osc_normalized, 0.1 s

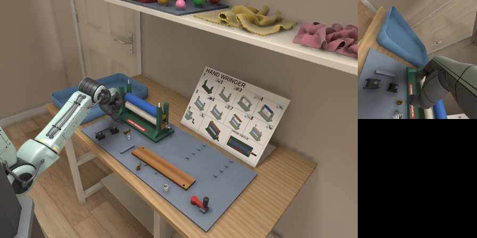R 477 -359 106, 8 -41 -91, 99 -8 12, 25, tips 19 24 149, 20 84 150, 8 52 89, -14 49 80. Base. Camera -455 -267 713, 77 -32 -56, -34 -94 6

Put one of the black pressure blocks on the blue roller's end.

[0.004, 0.045, -0.044, -0.020, 0.048, 0.095, 0.89, 0.005, 0.102, -0.019, 0.013, -0.090, -0.025, 0.000, -0.001, -0.019, 0.000, 0.000, -0.018, 0.000, 0.000, 0.000]
